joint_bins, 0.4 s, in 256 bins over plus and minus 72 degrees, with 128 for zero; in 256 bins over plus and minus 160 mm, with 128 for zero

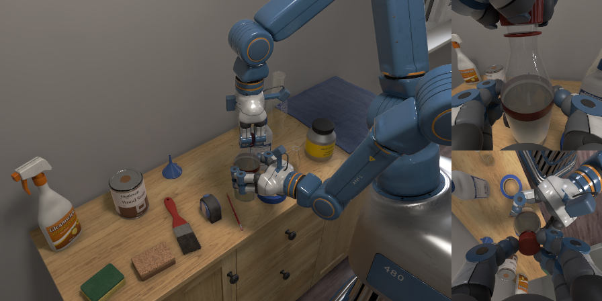R joints 18 -9 -15 120 -22 59 -77, 269 -415 1018, 0 0 -100, 57 82 0, 20, tips 0 -22 116, 15 22 117, -16 21 117. L joints -60 71 -4 106 -26 -61 92, 272 -411 917, 13 -98 -13, -99 -13 -1, 57, tips 0 41 116, 15 -38 117, -16 -38 117. Torso joints 119. Camera 785 53 1552, -53 -55 -64, -71 70 -2

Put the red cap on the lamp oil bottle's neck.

135 128 134 128 130 128 206 12 128 128 128 128 128 128 128 128 128 128 128 128 128 128 128 128 94 128 128 128 128 128 128 128 128 128 128
